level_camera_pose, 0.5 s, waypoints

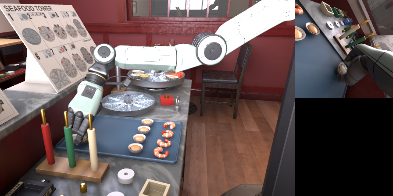R -203 373 640, -31 95 1, -9 -2 -100, 26, tips 20 24 148, 19 87 150, 8 52 81, -13 49 73. Base. Camera 404, 0 36 93, 100 0 0
R449593410469595501491498400026t500500500i500500500m500500500r500500500 B500500500

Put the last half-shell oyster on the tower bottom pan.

R454584418469595504480498402011t500505500i501494499m500501497r500502496
